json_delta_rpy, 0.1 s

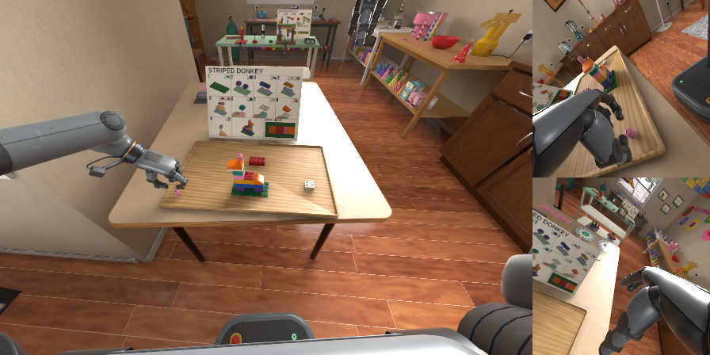R 644 -242 1152, 0 0 -100, 95 -30 0, 96, tips 17 -13 122, 29 106 123, 6 107 125, -18 107 121. L 519 283 777, 0 -1 -100, -6 100 -1, 14, tips 17 -25 108, 26 -67 109, 6 -44 74, -13 -41 66. Base. Camera 130 -4 1224, 68 -3 -73, -5 -100 0

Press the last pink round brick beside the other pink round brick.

{"left": {"position": {"x": 2.1, "y": -1.8, "z": -4.0}, "rotation": {"roll": 0.5, "pitch": -0.5, "yaw": 0.5}}}
